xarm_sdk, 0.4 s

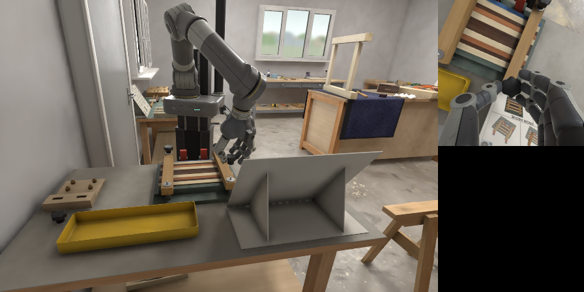R 517 316 1020, -30 -16 -94, -66 75 8, 34, tips 0 -28 176, 30 23 177, 0 28 178, -30 22 177. Base. Camera 1248 400 1353, -91 -16 -37, -19 98 3
arm.set_servo_cartesian([516.9, 315.9, 1019.8, 175.0, -19.5, -137.1])
arm.set_gripper_position(188)
arm.move_thumb(0.0, -28.4, 175.9)
arm.move_index(30.3, 23.2, 177.3)
arm.move_middle(0.0, 28.5, 178.5)
arm.move_ring(-30.3, 22.2, 177.4)
base.move(0.0, 0.0, 0.0)

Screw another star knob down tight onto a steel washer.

arm.set_servo_cartesian([517.0, 316.1, 1015.6, 175.0, -19.3, -137.3])
arm.set_gripper_position(104)
arm.move_thumb(0.0, -26.0, 175.6)
arm.move_index(30.3, 23.3, 176.9)
arm.move_middle(0.0, 22.9, 176.7)
arm.move_ring(-30.3, 22.4, 177.4)
base.move(0.2, 0.0, 0.0)
